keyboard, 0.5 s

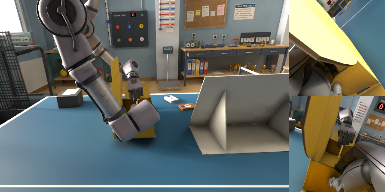R -69 348 613, -30 87 39, 12 -37 92, 6, tips 19 43 124, 21 56 123, 5 71 125, -11 40 66, -27 38 60. L -67 354 835, 12 97 -20, -8 21 98, 0, tips 15 -35 109, 21 -51 110, 5 -45 63, -12 -43 56, -28 -40 51. Base. Camera 401, -1 35 94, 100 4 0

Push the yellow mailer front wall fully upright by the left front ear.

R> x6 L> d17 r75 w18 e5 j5 z16 thumb 0 13 1 index 2 -17 0 middle 0 2 8 ring 0 1 6 little 0 1 5
